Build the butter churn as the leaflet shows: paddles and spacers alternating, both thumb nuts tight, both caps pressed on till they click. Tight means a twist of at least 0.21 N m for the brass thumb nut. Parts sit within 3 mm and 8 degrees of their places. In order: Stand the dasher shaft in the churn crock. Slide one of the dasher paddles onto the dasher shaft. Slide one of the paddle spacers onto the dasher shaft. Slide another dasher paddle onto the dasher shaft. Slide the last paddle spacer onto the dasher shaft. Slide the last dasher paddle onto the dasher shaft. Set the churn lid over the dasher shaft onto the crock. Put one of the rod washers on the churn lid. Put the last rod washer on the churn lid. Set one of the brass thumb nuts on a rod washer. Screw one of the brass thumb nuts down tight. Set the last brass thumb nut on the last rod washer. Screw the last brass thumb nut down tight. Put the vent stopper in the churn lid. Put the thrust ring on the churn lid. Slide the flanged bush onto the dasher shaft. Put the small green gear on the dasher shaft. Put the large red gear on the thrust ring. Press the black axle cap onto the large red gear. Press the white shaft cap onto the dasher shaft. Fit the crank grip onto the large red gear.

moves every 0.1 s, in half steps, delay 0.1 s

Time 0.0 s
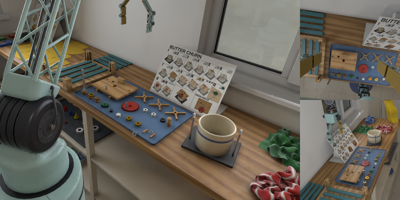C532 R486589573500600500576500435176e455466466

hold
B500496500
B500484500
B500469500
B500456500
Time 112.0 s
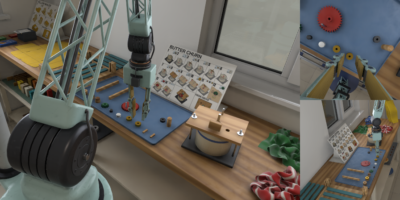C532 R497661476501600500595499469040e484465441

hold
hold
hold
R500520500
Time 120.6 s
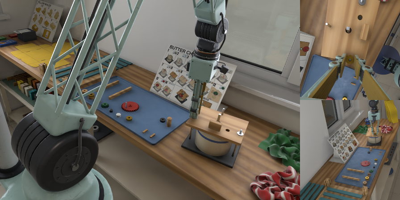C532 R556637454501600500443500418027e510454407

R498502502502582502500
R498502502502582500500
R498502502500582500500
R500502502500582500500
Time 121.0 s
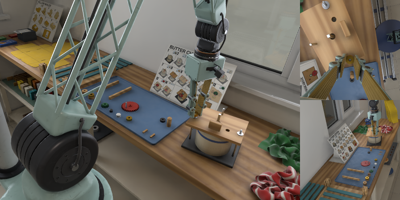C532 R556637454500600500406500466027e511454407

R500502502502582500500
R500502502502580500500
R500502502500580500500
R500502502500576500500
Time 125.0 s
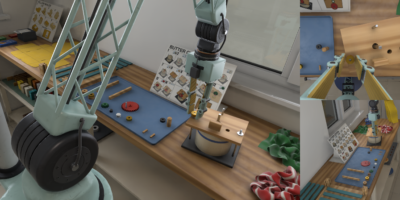C532 R556637455500600500576500435035e511454407

R500500500500420500500
R500500500500420500500
R500500500500420500500
R500500500500422500500
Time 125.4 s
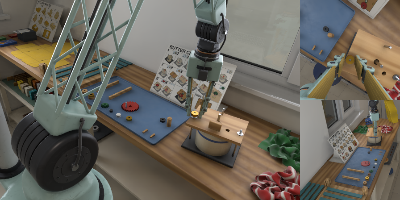C532 R556637455500600500600500490035e511454407

R500500500502422500500
R500500500502420500500
R500500498500420500500
R500500500500420498500
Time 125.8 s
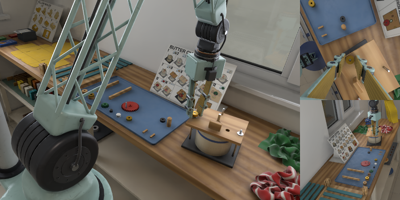C532 R556637455500600500587500549035e511454407

R500500500500422498500
R500500500500422500500
R500502500500420500500
R500500500500420500500
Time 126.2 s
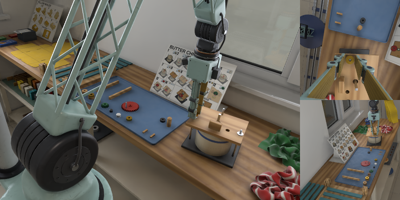C532 R556637455500600500545500589035e511454407

R500498500500422500500
R500500500500422500500
R500502500500422500500
R500500500500448500500
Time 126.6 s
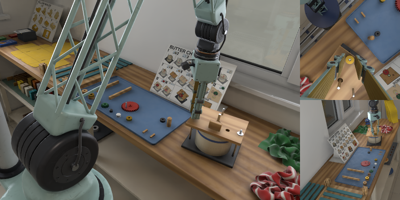C532 R556637455500600500486500599035e511454407

R500500500500480500500
R500500500
R500500500500502500486
hold
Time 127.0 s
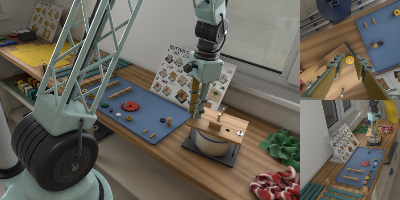C532 R556637455500600500470500595035e511454407

R500500500500500500500
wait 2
R500500502500500500493
hold
R500500502500500500504
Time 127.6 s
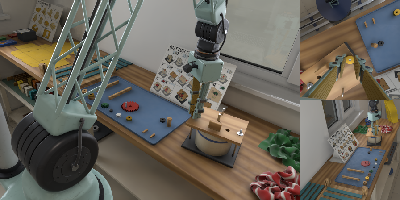C532 R556637454500600500470500595027e511454407

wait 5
R500500502500534500500
R500500502500568500500
R500500502500580500500
R500500500500580500500
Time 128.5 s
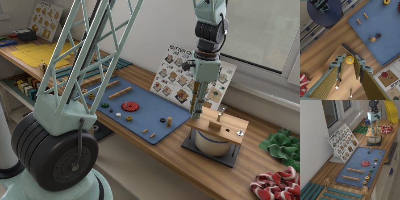C532 R556637454500600500509500600027e511454407

R500500500500580500500
R500500500500580500500
R500500500500580500500
R500500500500580500500
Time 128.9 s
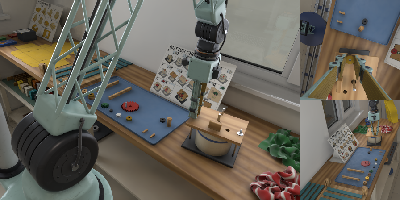C532 R556637455500600500564500577027e511454407

R500500500500580500500
R500500500500580500500
R500500500500580500500
R500500500500578500500
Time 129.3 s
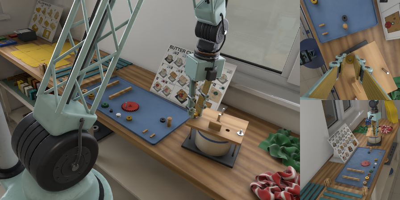C532 R556637455500600500597500526027e511454407

R500500500500578500500
R500500500500580500500
R500498500500580500500
R500498500500580500500
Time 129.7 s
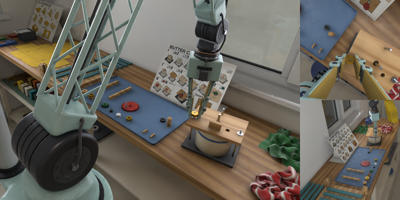C532 R556637455500600500594500467027e511454407

R500498500500580500500
R500498500500580500500
R500498500500578500500
R498498500500578500500
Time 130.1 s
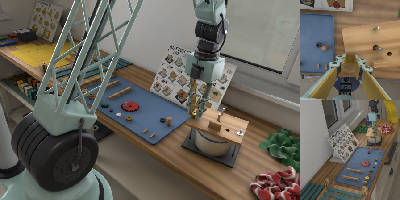C532 R556637455500600500564500423027e511454407

R498498500500580500500
R498498500500580500500
R500498500500580500500
R498498500500580500500
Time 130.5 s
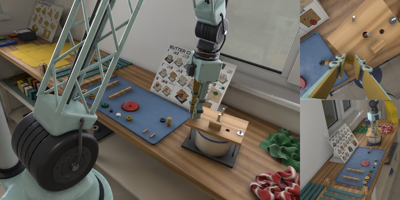C532 R556637454500600500502500400027e511454407

R498498500500578500500
R498498500500578500500
R498498500500580502500
R498498500502580500500
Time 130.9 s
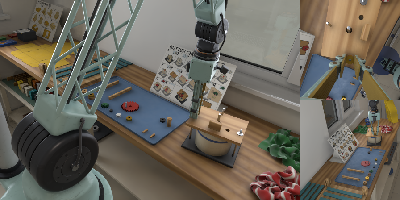C532 R556637454500600500445500416027e511454407

R498498502500580500500
R498498502500578500500
R500498502502578502500
R500498502502580502500
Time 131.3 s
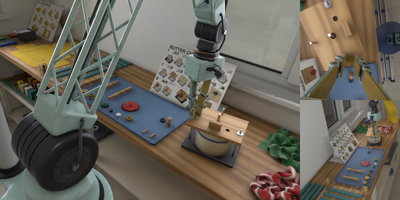C532 R556637454500600500407500462027e511454407

R500498502502580500500
R498498502500580500500
R500498502500580500500
R500498502500578500500
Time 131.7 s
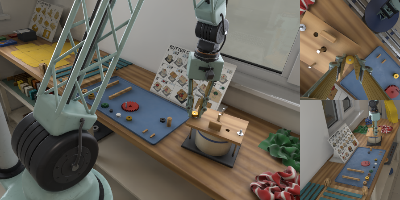C532 R556637454500600500401500515027e511454407

R500498502500558500500
R500498502500526500500
hold
R500498502502500500500
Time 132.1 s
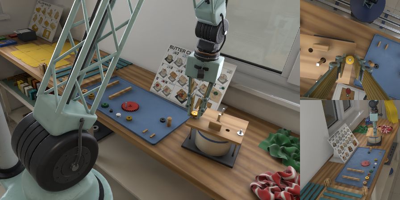C532 R556637454500600500412500547027e511454407

hold
R500498502500500500510
R500498502500498500508
hold
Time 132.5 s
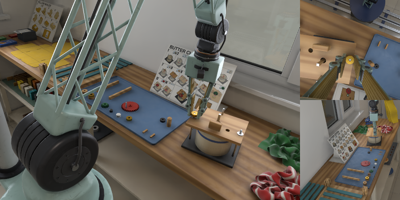C532 R556637454500600500412500547027e511454407

hold
hold
R500500500500480500500
R500500500500446500500
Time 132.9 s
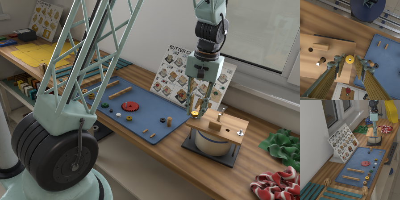C532 R556637455500600500409500541035e511454407

R500500500500426500500
R500500500500420500500
R500500500500420500500
R500500500500420500500
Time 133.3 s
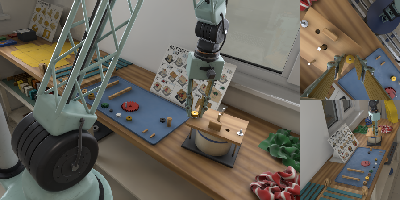C532 R556637455500600500401500484035e511454407

R500500500500420500500
R500500500500422500500
R500500498500422500500
R500500498500420500500
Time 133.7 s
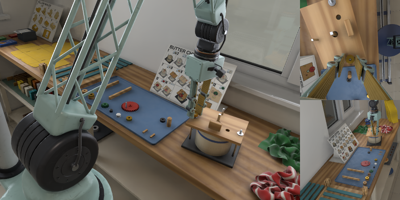C532 R556637455500600500427500431035e511454407

R500498500500420500500
R500500502500422500500
R500500500500422500500
R500500500500420500500
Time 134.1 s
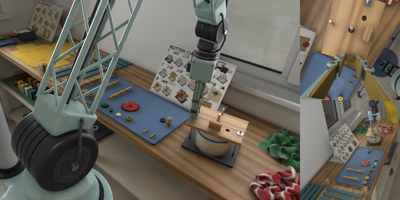C532 R556637455500600500479500402035e511454407

R500500500500420500500
R500500500500420500500
R500500500500422500500
R500498500500422500500
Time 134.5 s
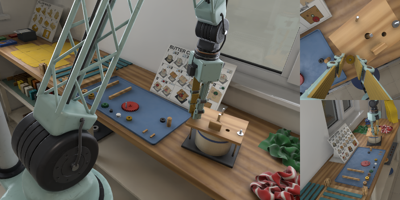C532 R556637455500600500539500408035e511454407

R500500500500420500500
R500500500500420500500
R500500500500422500500
R500500500500422500500
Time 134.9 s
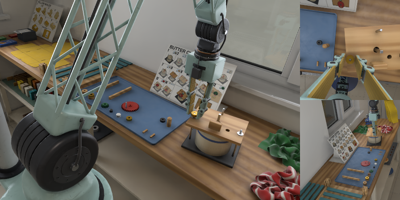C532 R556637455500600500584500446035e511454407

R500500500500420500500
R500500500500420500500
R500500500500420500500
R500500500500422500500
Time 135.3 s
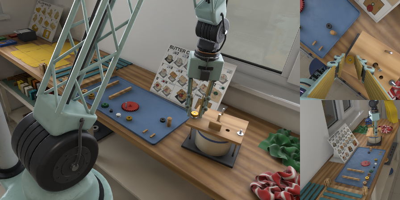C532 R556637455500600500600500504035e511454407

R500500500500422500500
R500500500500420500500
R500500500502420500500
R500500500502422500500
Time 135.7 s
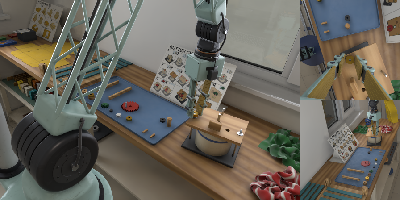C532 R556637455500600500580500560035e511454407

R500498498500422500500
R500500500500420498500
R500500500500420498500
R500500500500420500500
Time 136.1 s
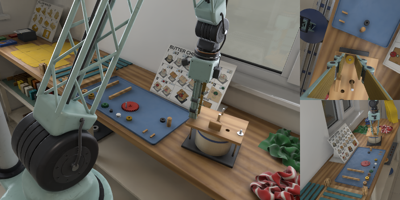C532 R556637455500600500532500595035e510454407

R500500500500422500500
R500500500500422500500
R500500500500430500500
R500500500500460500500
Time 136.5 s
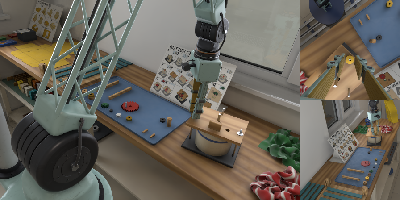C532 R556637455500600500475500597035e511454407

hold
hold
R500500500500502500487
hold
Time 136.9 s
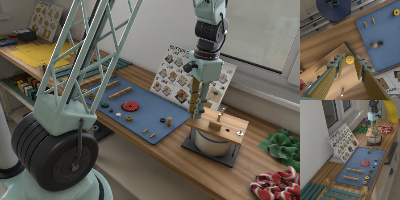C532 R556637455500600500470500596034e510454407

hold
hold
hold
R500500502500500500492
hold
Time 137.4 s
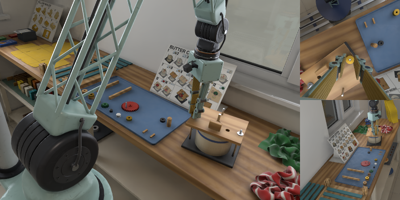C532 R556637454500600500471500596027e510454407

hold
R500500502500534500500
R500500502500566500500
R500500502500580500500
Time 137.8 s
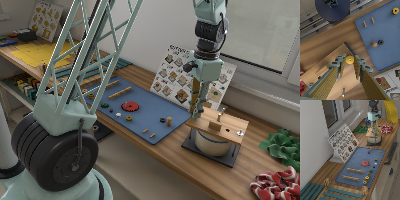C532 R556637454500600500487500599027e510454407

R500500500500580500500
R500500500500580500500
R500500500500580500500
R500500500500580500500
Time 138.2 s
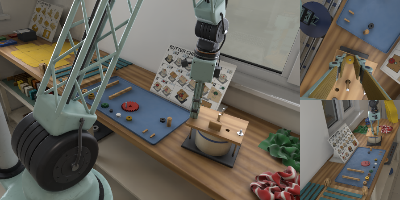C532 R556637455500600500545500589027e510454407

R500500500500580500500
R500500500500580500500
R500500500500580500500
R500500500500580500500
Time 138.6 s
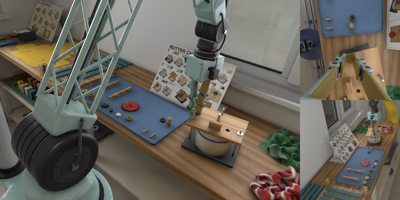C532 R556637455500600500588500547027e510454407

R500500500500580500500
R500500500500578500500
R500500500500578500500
R500500500500580500500
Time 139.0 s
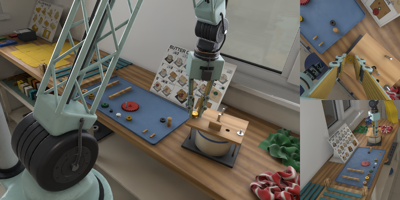C532 R556637455500600500599500489027e511454407

R500500500500580500500
R500500500500580500500
R498498500500580500500
R498498500500578500500
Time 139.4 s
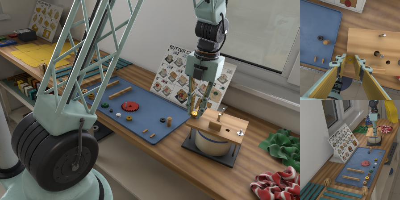C532 R556637455500600500575500434027e511454407

R498498500500578500500
R498498500500580500500
R498498500500580500500
R498498500500580500500
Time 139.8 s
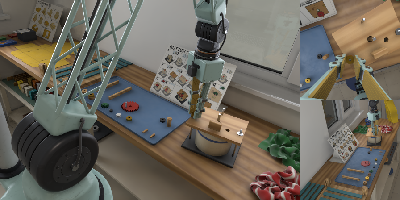C532 R556637455500600500524500403027e511454407

R498498500500578500500
R498498500500578500500
R498498500500580500500
R498498500500580500500
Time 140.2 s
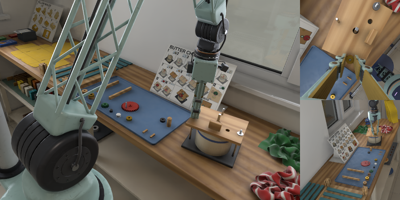C532 R556637454500600500465500406027e511454407

R498498502500580500500
R498498502500580500500
R498498502500578500500
R498498502502578500500
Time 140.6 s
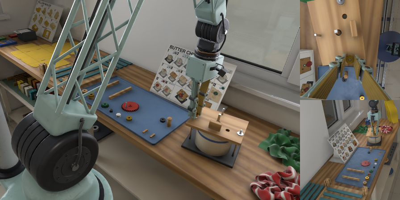C532 R556637454500600500418500443027e511454407

R498498502502580500500
R498498502500580500500
R500498502500580500500
R500498502502580500500
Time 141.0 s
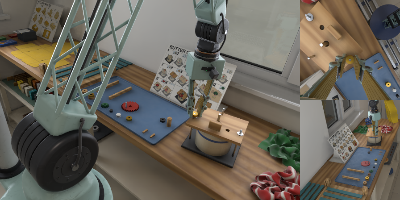C532 R556637454500600500400500492027e511454407

R500498502502578500500
R500498502500558500500
R500498502500526500500
hold
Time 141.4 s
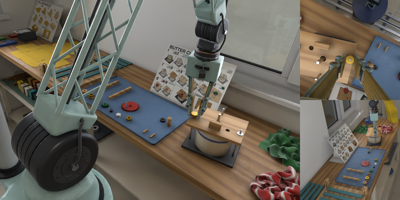C532 R556637454500600500411500546027e511454407

hold
R500498502502500500510
R500498502502500500508
hold
R500498500500498500500
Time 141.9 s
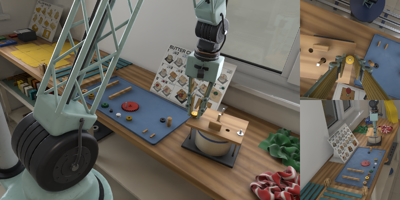C532 R556637455500600500412500547036e511454407

R500500500500492500500
R500500500500462500500
R500500500500434500500
R500500500500422500500
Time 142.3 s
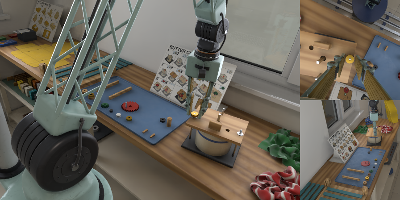C532 R556637455500600500404500529035e511454407

R500500500500420500500
R500500500500420500500
R500500500500420500500
R500500500500420500500
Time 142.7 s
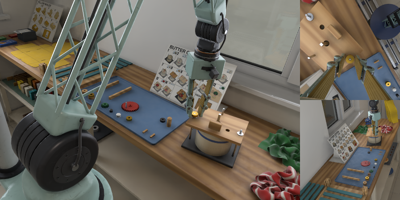C532 R556636455500600500405500470035e511454407

R500500500500422500500
R500500500500422500500
R500502500500420500500
R500502500500420500500
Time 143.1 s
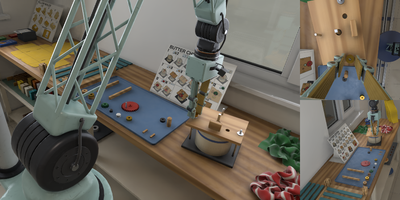C532 R556637455500600500439500421035e511454407

R500500500500422500500
R500500500500422500500
R500500500500420500500
R500500500500420500500
